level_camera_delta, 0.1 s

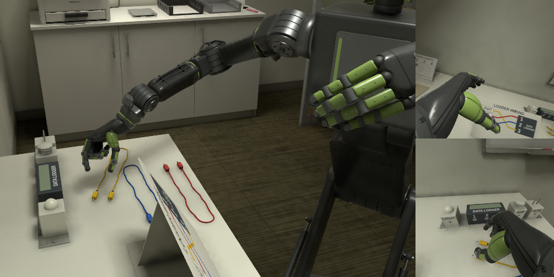R -279 622 1063, -4 83 -55, -100 1 9, 30, tips 15 15 124, 15 78 125, 6 44 75, -10 40 66, -21 40 59. L 185 226 590, -66 65 39, 62 17 77, 96, tips 15 12 123, 21 -106 124, 4 -106 125, -13 -107 122, -28 -104 102. Base. Camera 719, 1 45 89, 100 -2 0

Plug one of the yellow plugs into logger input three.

R492533505505495501501t500500500i500500500m500500500r500500501l500500500 L500500500500500500500 B500500500
